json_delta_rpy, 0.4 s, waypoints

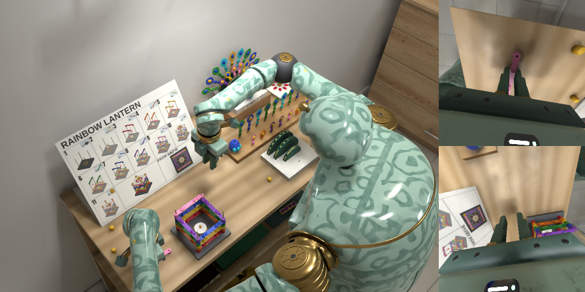R 503 -35 131, 0 0 -100, -96 27 0, 22. L 506 283 14, -1 0 -100, 92 -38 0, 11. Base. Camera 55 659 1166, 33 -56 -76, -86 -51 0

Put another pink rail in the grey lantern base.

{"right": {"position": {"x": -8.0, "y": -28.2, "z": 4.3}}, "left": {"position": {"x": -1.9, "y": -1.4, "z": 26.4}, "rotation": {"roll": 0.0, "pitch": -0.1, "yaw": -0.5}, "grip": 0.00}, "base": {"forward": 0.1, "left": -0.4, "turn_left": -0.1}}
